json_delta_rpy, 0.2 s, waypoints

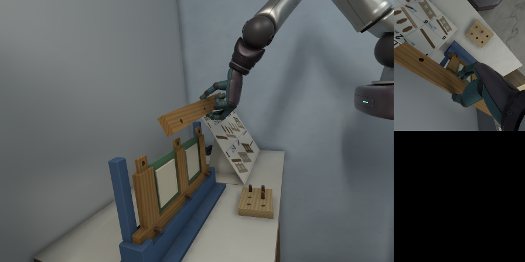R 589 224 318, 94 0 -34, -34 -3 -94, 37, tips 14 21 124, 24 73 125, 6 74 125, -10 43 56, -22 42 51. Base. Camera 367 836 377, 39 -90 -21, -92 -38 -9

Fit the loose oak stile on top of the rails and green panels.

{"arm": {"position": {"x": 14.7, "y": 53.6, "z": 0.3}, "rotation": {"roll": 0.9, "pitch": -13.4, "yaw": 0.4}, "grip": 0.24, "thumb": {"thumb_x": 5.4, "thumb_y": 41.0, "thumb_z": -16.0}, "index": {"index_x": -2.2, "index_y": -21.8, "index_z": -5.9}, "middle": {"middle_x": -0.7, "middle_y": -21.2, "middle_z": -8.2}, "ring": {"ring_x": -0.4, "ring_y": -0.5, "ring_z": 0.4}, "little": {"little_x": 0.6, "little_y": -0.4, "little_z": 0.5}}, "base": {"forward": 0.1, "left": 0.0, "turn_left": 0.0}}
